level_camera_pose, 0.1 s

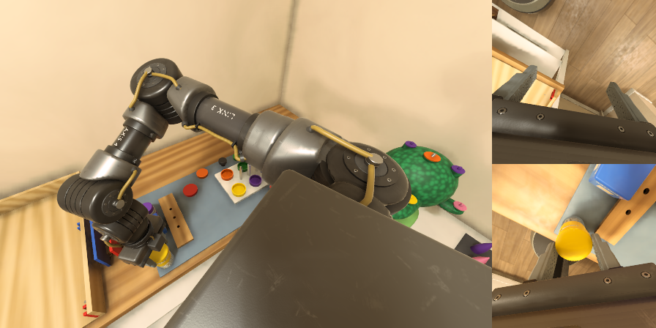R -252 565 175, 0 100 0, 21 0 98, 54. L -508 377 -300, 0 100 0, -58 0 -81, 110. Base. Head -54 48. Camera 1457, 0 74 67, 100 0 0
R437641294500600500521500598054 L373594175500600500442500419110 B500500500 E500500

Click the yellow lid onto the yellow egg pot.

R437643293500600500521500598041
